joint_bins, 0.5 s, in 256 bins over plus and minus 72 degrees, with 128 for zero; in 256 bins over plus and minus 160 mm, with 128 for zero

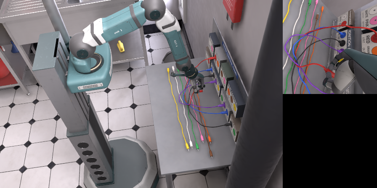R joints -2 63 104 -16 -55, 580 -2 144, 9 -49 -87, 67 67 -31, 1, tips 18 35 106, 20 57 108, 7 45 63. Torso joints 900. Camera 324 -976 1359, -4 64 -76, 99 -9 -13

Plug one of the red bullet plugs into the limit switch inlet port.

104 135 102 159 109 1 128 128 128 128 128 128 128 128 128 128
